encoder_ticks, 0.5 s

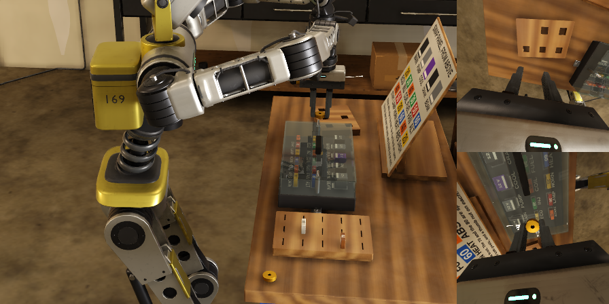R joints 108 0 -103 78 -70 82 -8, 428 67 142, 0 0 -100, -99 13 0, 25. L joints 109 60 -101 94 -81 94 -154, 460 327 168, 0 0 -100, -13 -99 0, 39. Torso joints 429. Base. Camera 160 -1653 913, 2 89 -46, 100 -2 0
3271,2048,874,2940,1253,2976,1961,25,3283,2727,897,3116,1131,3121,296,39,429,0,0,2048

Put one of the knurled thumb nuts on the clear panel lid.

3225,1925,866,2795,1237,2967,1945,0,3283,2728,897,3116,1131,3121,296,39,429,0,0,2048
